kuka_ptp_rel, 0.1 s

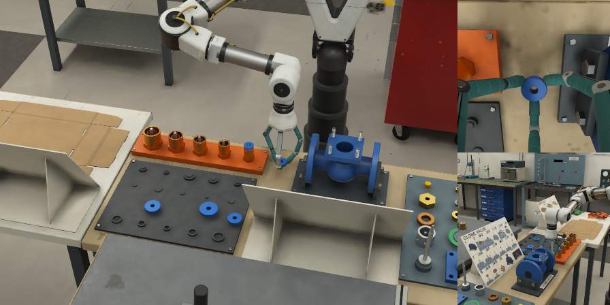R joints 76 42 -101 127 68 -81 28, 433 -96 40, 0 0 -100, 50 87 0, 29, tips 0 -20 198, 18 11 199, -18 12 199. Torso joints 386. Base. Camera 2029 156 1445, -74 -19 -65, -24 97 -2

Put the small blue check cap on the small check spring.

PTP_REL {A1 1.91, A2 2.49, A3 0.19, A4 1.70, A5 1.84, A6 -0.24, A7 -1.10}
GRIP(14.3)
